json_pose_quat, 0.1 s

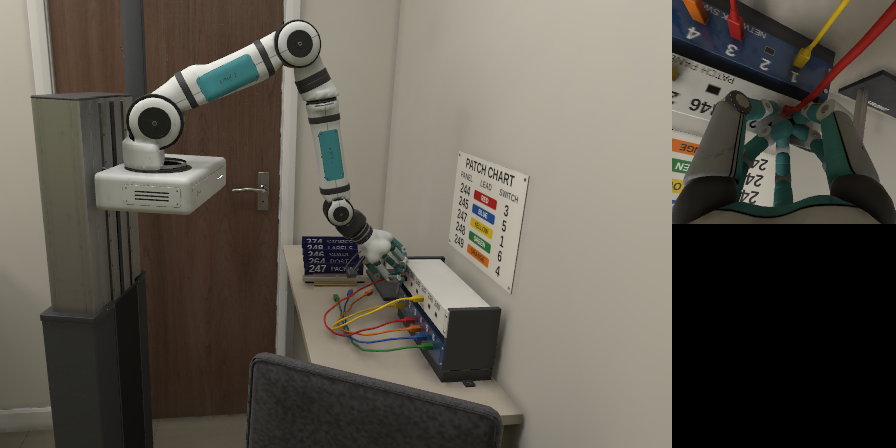R 650 161 154, 71 17 -69, 15 91 39, 18, tips 0 -24 144, 21 3 143, 8 16 143, -6 6 138, 4 -2 129. Base. Camera 500 -1167 651, -2 96 -27, 100 4 5
{"arm": {"position": [0.650, 0.161, 0.154], "rotation": [0.366, 0.147, 0.906, 0.154], "gripper": 0.018, "thumb": [0.000, -0.024, 0.144], "index": [0.021, 0.003, 0.143], "middle": [0.008, 0.016, 0.143], "ring": [-0.006, 0.006, 0.138], "little": [0.004, -0.002, 0.129]}, "base": [0.000, 0.000, 0.000]}

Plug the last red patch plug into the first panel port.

{"arm": {"position": [0.643, 0.159, 0.161], "gripper": 0.050, "thumb": [0.000, -0.031, 0.146], "index": [0.036, -0.012, 0.146], "middle": [0.016, 0.024, 0.146], "ring": [-0.023, 0.033, 0.147], "little": [-0.025, -0.009, 0.145]}}
